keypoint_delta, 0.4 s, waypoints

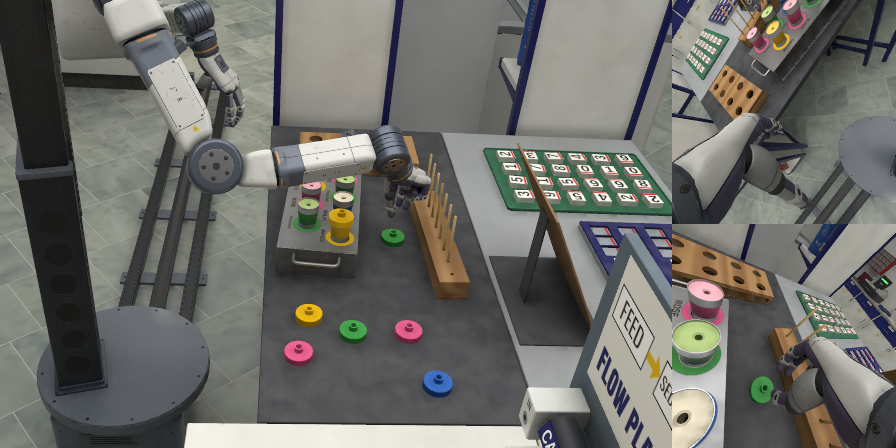R 192 865 1324, -2 100 5, 60 -3 80, 26, tips 15 26 124, 24 68 126, 6 67 125, -10 41 66, -22 39 59. L -239 823 1631, -28 96 10, -91 -29 28, 96, tips 15 12 123, 21 -106 124, 4 -106 125, -13 -107 122, -28 -104 102. Base. Camera 953, 4 57 82, 100 -7 0

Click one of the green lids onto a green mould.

R499562502506499503501499496t500500500m500500500r500500500l500500500 L500500500 B500500500
